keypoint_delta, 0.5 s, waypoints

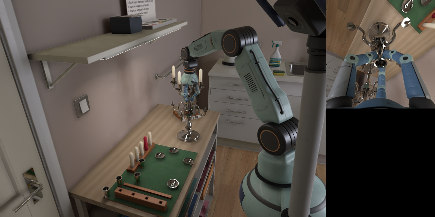R 120 521 1205, -3 100 2, -96 -3 29, 21, tips 0 -17 145, 15 6 146, -17 14 146. Base. Camera 775, -2 43 90, 100 4 0

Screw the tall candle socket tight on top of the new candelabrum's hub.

R503499503466499485535501513t500509496i481495490m512485492 B500500500
